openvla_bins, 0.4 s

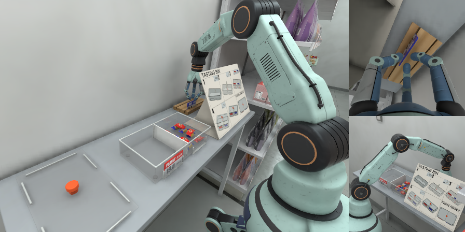R 105 -107 927, -8 89 45, -78 -34 53, 20, tips 0 -18 146, 15 9 147, -15 9 146. Base. Camera 413, 8 -88 -47

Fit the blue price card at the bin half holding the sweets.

126 131 128 128 128 128 35 128 128 128 128 128 128 128 128 128 128 128 128
